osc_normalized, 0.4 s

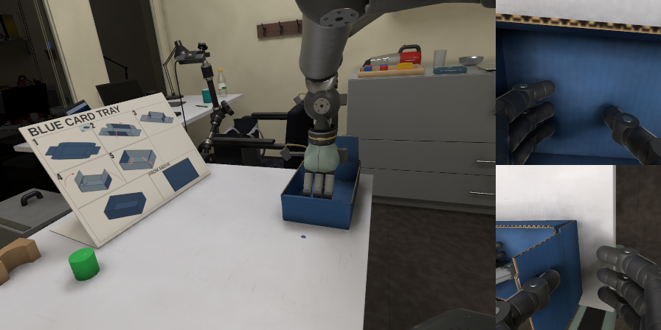R 516 -124 845, -1 37 -93, 2 -93 -37, 36, tips 0 -28 145, 23 26 147, 0 26 147, -23 26 147. L 478 74 761, 0 1 -100, 2 -100 -1, 46, tips 0 33 145, 23 -31 147, 0 -31 147, -23 -31 147. Base. Camera 344 723 1127, 41 -83 -37, -91 -41 -9

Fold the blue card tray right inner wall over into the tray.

[-0.008, 0.256, -0.119, -0.011, -0.001, 0.001, 0.35, 0.000, -0.019, 0.002, 0.000, 0.009, 0.002, 0.000, 0.009, 0.002, 0.000, 0.010, 0.002, 0.000, 0.002, 0.000, 0.000, 0.000, 0.000, 0.27, 0.000, 0.000, 0.000, 0.000, 0.000, 0.000, 0.000, 0.000, 0.000, 0.000, 0.000, 0.000, 0.000, 0.000, 0.000]
